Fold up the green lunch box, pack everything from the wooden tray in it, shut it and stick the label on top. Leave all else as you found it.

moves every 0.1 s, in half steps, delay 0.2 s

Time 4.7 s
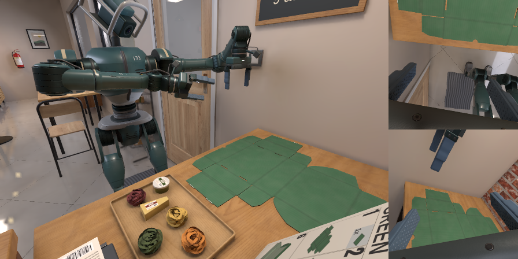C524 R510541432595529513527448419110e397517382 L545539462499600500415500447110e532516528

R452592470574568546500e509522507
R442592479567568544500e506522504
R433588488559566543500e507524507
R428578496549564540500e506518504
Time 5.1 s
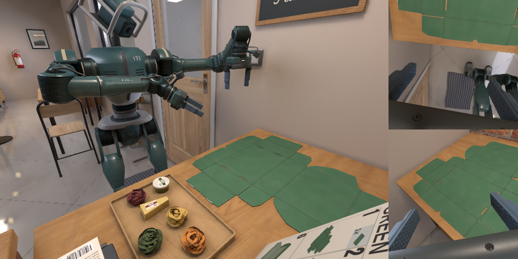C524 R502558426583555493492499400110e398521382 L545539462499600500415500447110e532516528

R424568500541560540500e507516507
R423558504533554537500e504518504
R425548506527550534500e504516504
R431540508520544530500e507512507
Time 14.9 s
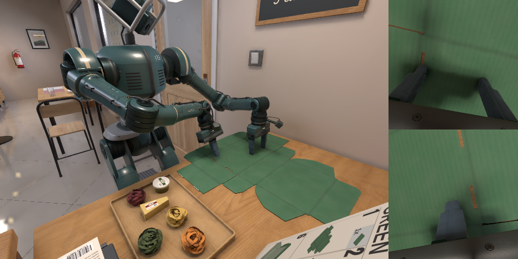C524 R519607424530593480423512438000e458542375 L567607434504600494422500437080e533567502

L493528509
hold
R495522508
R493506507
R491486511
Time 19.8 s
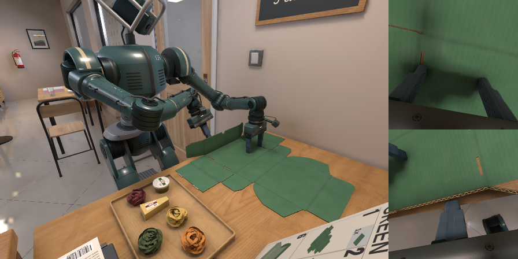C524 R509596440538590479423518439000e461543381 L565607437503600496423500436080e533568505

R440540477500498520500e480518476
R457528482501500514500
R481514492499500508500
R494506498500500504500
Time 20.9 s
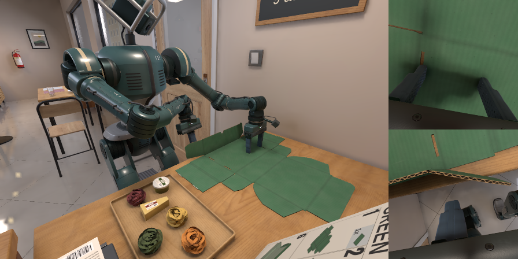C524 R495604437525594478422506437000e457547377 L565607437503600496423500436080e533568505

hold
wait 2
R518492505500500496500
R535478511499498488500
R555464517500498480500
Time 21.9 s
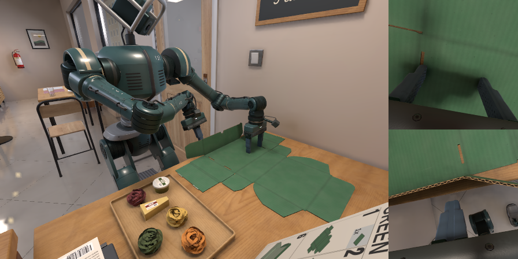C524 R507596440538590479425517436000e460543379 L565607437503600496423500436080e533568505

R540494455511500489500
R540504453509500491500
R538512455507500493500
R535522461
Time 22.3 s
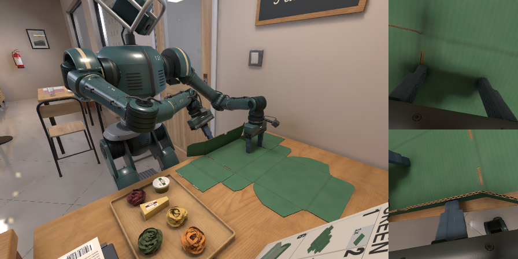C524 R516593431546588486427528438000e456542371 L565607437503600496423500436080e533568505

R531528464
R524532474
R518536479500500500500e494506498
R513538483
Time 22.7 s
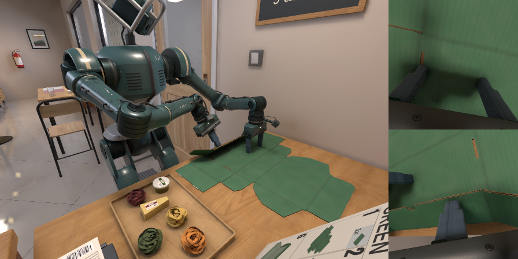C524 R522597424548587488428532438000e453544369 L565607437503600496423500436080e533568505

R513542483
R513540485
R509530489
hold
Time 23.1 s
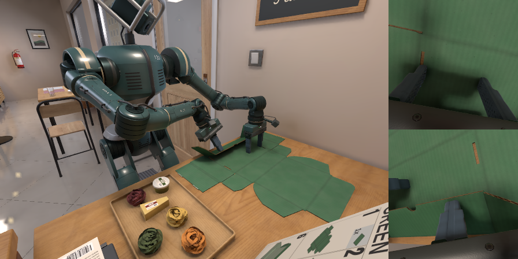C524 R524601423549586489429533438000e453544368 L565607437504600495423500436080e533568505

hold
R509528491
R509534489
R509538489
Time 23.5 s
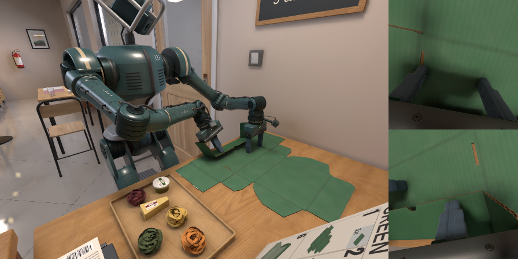C524 R524601422549587488428532438000e453545369 L565607437504600495423500436080e533568505

R509542489
hold
hold
R507522493
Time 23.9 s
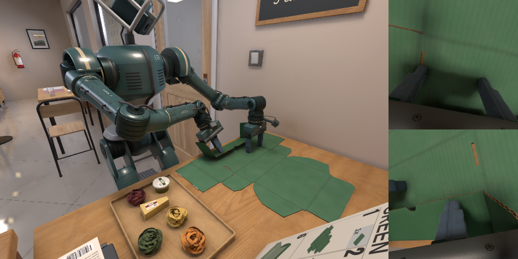C524 R524602422548587488428531438000e453545369 L565607437504600495423500436080e533568505

R502500498
R489474513e502490496
R473454532e510480501
R455460552496500504500e521482518
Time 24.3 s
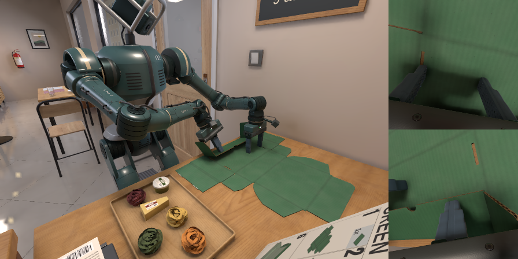C524 R524600423548587488428531438000e453545369 L565607437503600495423500436080e533568505

R446482566491500511500e529494539
R438506567489500517500e530506551
R431524552486500519500e522512546
R426538520490498523500e502518518
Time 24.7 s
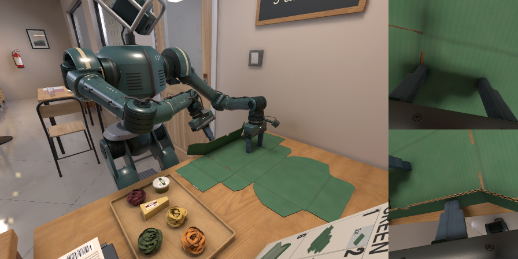C524 R514593434544588484426525437000e457542373 L565607437503600496423500436080e533568505

R423548487496498526500e483522489
R436542475498498522500e478518476
R456530480499498516500
R479516490
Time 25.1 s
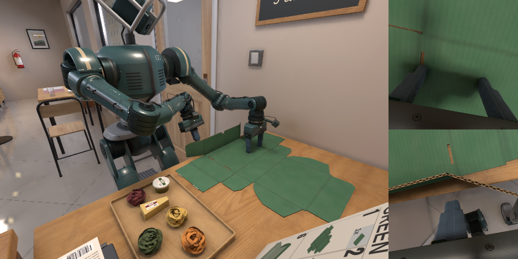C524 R498601436530593479424509435000e458545377 L565607437503600496423500436080e533568505

hold
hold
hold
R496502482
R489502461
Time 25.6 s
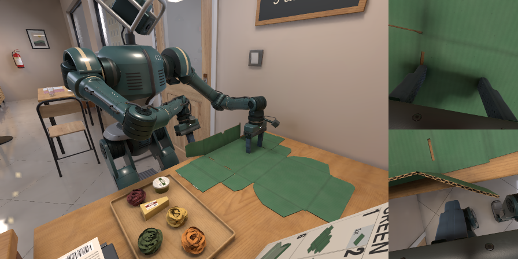C524 R494604434526594479425506435000e456547374 L565607437503600496423500436080e533568505

R495500441
R508500430
R528500432e475478458
R545500442502500502500e486478473
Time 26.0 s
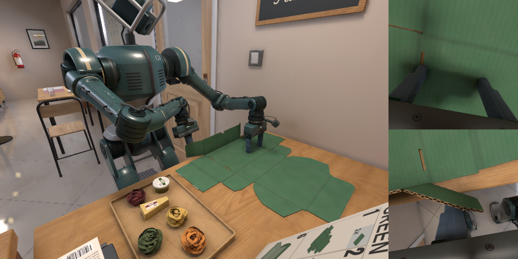C524 R492604425526594479425506435000e450545365 L565607437503600496423500436080e533568505

R562496457511500507500e491484483
R568496476523500512500e495492492
R573496496533498515500e506498504
R571496516537496515500
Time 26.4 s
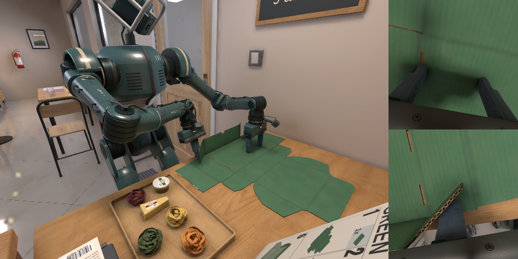C524 R502603414522596484424507435000e448542361 L565607437503600496423500436080e533568505

R563498537531496509500
R554502555524498500500
R535506559514498495500
R518504552508500495500
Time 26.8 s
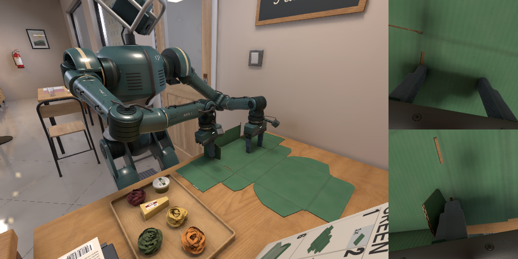C524 R514603417513599506425514436000e451543365 L565607437503600496423500436080e533568505

R507504533
R503502508
R499502484498500502500
R493500463496500504500
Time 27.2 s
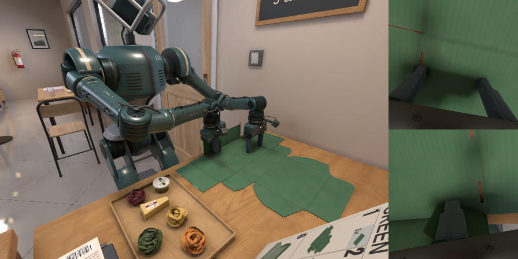C524 R519603428516598513426521437000e454546371 L565607437503600496423500436080e533568505

R476500446488500505500
R462500433482502504500e477478460
R458502424478502502500
R469504419478502500500
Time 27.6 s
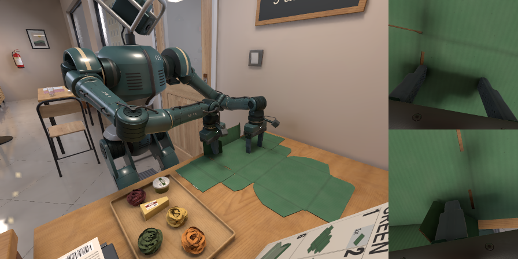C524 R517603421514599509425517436000e452545367 L565607437503600496423500436080e533568505

R493506413486502505500
R516504407495500510500
R526506406501500512500
R528506406503500514500
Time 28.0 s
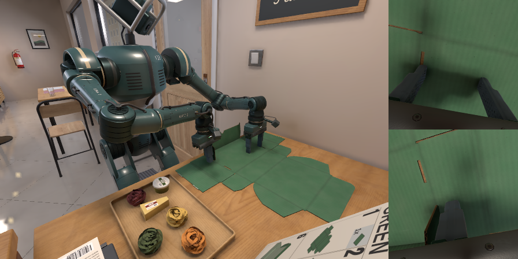C524 R511603401512599495424506435000e445540358 L565607437503600496423500436080e533568505

R526506408503500514500e508484501
R525504414503500512500
R520502431501500508500
R514502453501500506500
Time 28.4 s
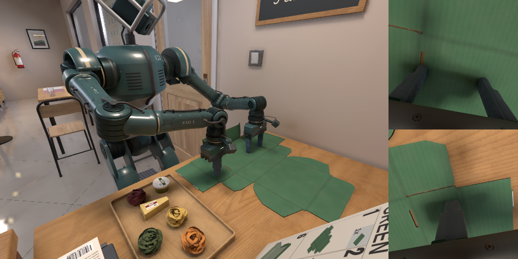C524 R516604381502600497424499435000e446538358 L565607437503600496423500436080e533568505

R508502475
hold
hold
hold
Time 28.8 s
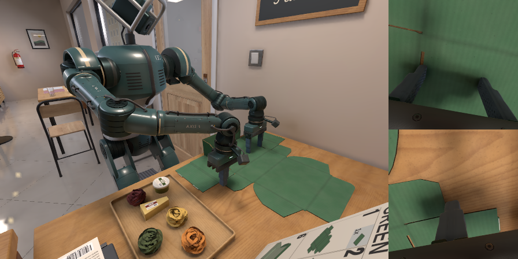C524 R519605373498600498424497435000e447537359 L565607437503600496423500436080e533568505

R502512500
R504522500
R506522502
R508516505
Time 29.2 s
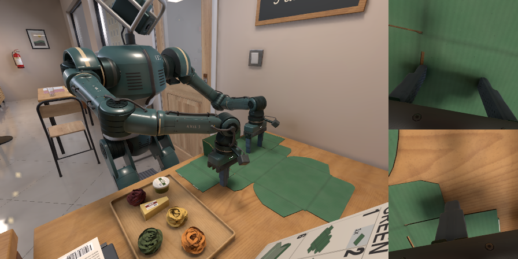C524 R519605373498600498424497435000e447538359 L565607437503600496423500436080e533568505

R511508507
R513504509
R513502509
R513498509
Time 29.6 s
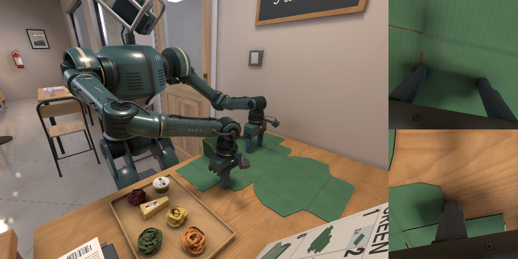C524 R520608374498600498424497435000e449539361 L565607437503600496423500436080e533568505

R513488509
R513478511
R513470513
R515466515502498498500
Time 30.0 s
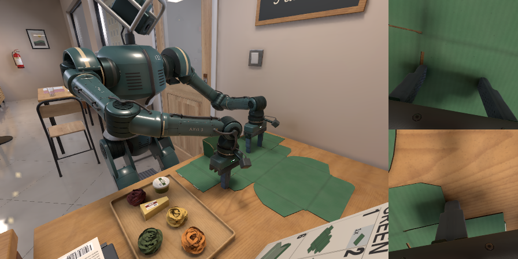C524 R520607374497600497424496435000e450538362 L565607437503600496423500436080e533568505

R520460520
R526454524
R535454533500500496500
R543458540499500494500e530472525
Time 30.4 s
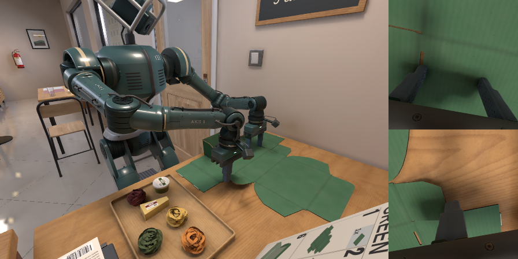C524 R522600375496600496424495435000e451535362 L565607437503600496423500436080e533568505

R550468544495498492500
R552480547493498491500
R553488543491500491500
R553496543493500489500
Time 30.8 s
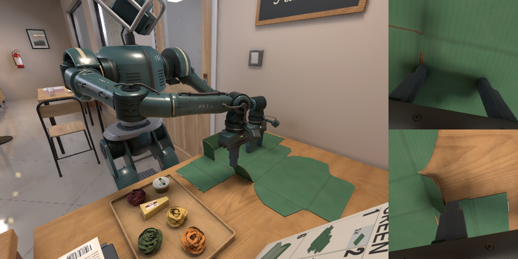C524 R529591381500600494424496435000e457530367 L565607437503600496423500436080e533568505

R551512542500500480500
R549526540508500473500
R541542532514500471500
R534552525516500473500
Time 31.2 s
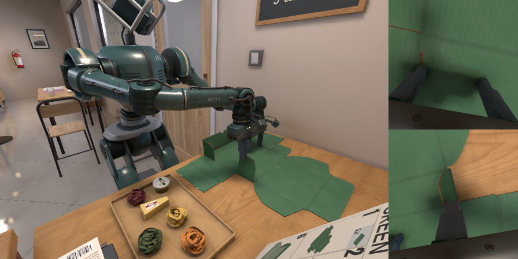C524 R540590391509599490424500435000e463529376 L565607437503600496423500436080e533568505

R523554516511500483500e492530499
R515546509
R508528505
hold
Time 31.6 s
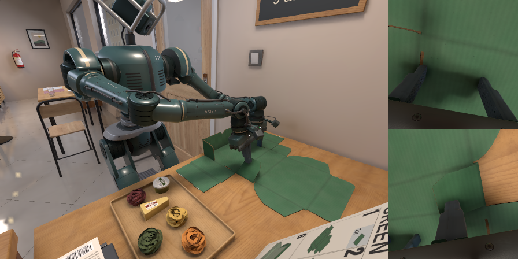C524 R547599397527596500426520436000e461537375 L565607437503600496423500436080e533568505

hold
hold
R498484496
R492466495 L494524505
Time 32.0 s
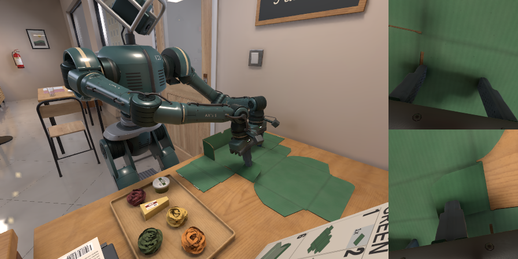C524 R547602397527596500426521436000e461538377 L565607437503600496423500436080e533568505

R482464504498500506500 L496508506
R470474518493500509500 L497484508
R465484535 L503444508e522474506
R462496545498498504540 L507408509500500500460e541444512
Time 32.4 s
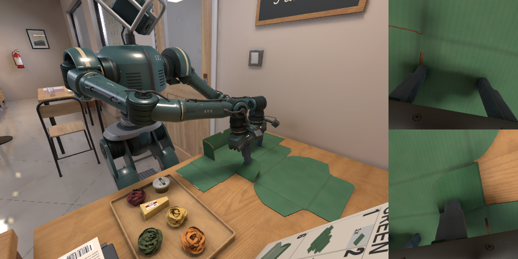C524 R545597397526597499426519436000e460536374 L565607437502600497423500437080e533568505

R468506547495494508540 L503400516502500500460e548426524
R478512550493490511540 L497408532502500498460e541420540
R484512551493486515540 L485438561504498496460e524420572
R488514547493484515540 L473470588506498497460e506420599
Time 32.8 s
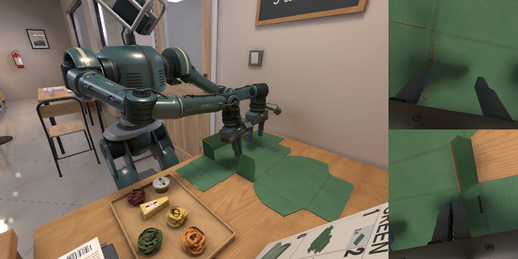C524 R538595405522598496426513434009e460535373 L565591439502600498422500437066e540558508

R490518541493488511540 L466490599506498499460e489426605
R493522536495492508540 L463496603506498499461
R495526530498496504535 L463496601506498497500
R496528524498498502500 L465500601506498497500
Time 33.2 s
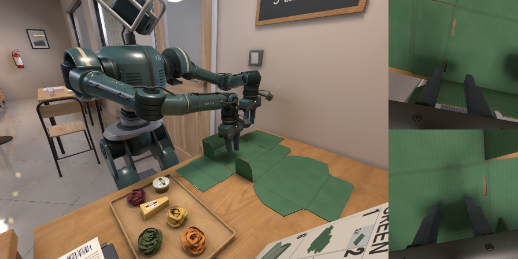C524 R535598415513599492432502426045e464535381 L560582456505600502423505436030e542541526

R498526520 L468520592506498497500
R499524516 L472546574506498497500
R499524510 L482574543
R500524502 L495590516
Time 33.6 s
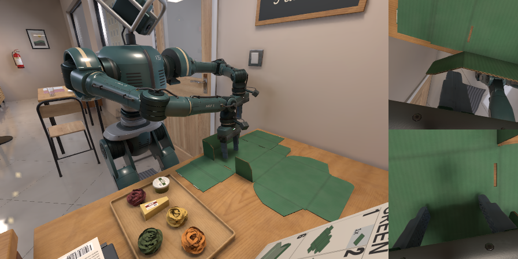C524 R534604421511599490434500425080e465537386 L552583476509599506424511436000e534521546

R500524498 L500582502
R500522498 L500558500
R500524498 L500530500
L502512500
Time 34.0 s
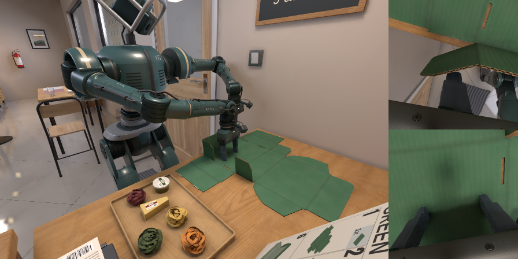C524 R534607422510599490434499425080e466539388 L550601482509599508425512435000e533522547

hold
hold
hold
hold
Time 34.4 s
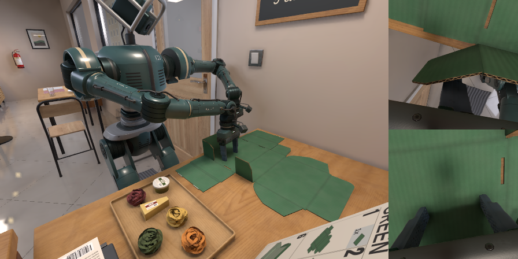C524 R534607422510599490434499425080e466539388 L550603482509599508425512435000e533522547

hold
L504500498
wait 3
L512504501
L526504502
L547502496
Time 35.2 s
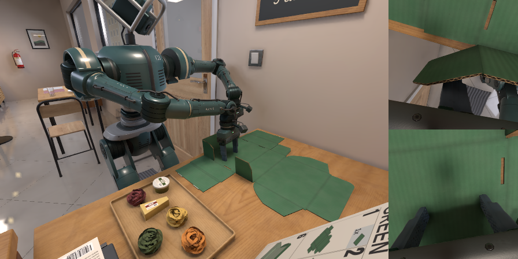C524 R534607422510599490434499425080e466540388 L550603482509599508425512435000e533523547

L561502485500498502500
L563502467498498504500
L554500450496500506500
L537498437491500511500
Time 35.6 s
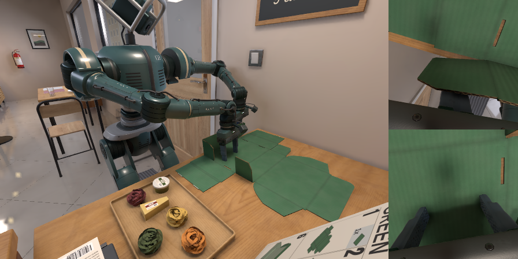C524 R534607422510599490434499425080e466540388 L559603481509599508425512435000e534526545

L520496427487500517500
L496496425485500517500
L474498428485500517500
L453502440485500517500
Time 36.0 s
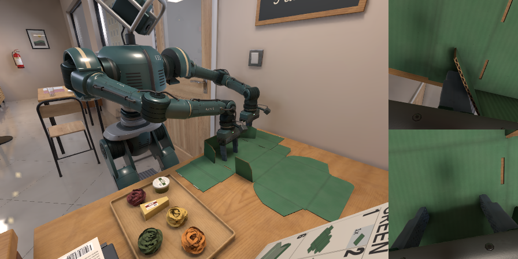C524 R534607422510599490434499425080e466540388 L567602469500600501425501434000e537539536

L439504457487500517500
L440506477489500513500
L451506492491500509500
L472504500496500506500
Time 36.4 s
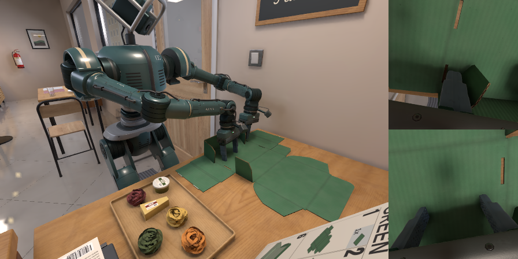C524 R534607422510599490434499425080e466540388 L558602456488599490425485435000e538545531

L494502499
L522502500504500498500
L546500506507500493500
L564500527511500487500
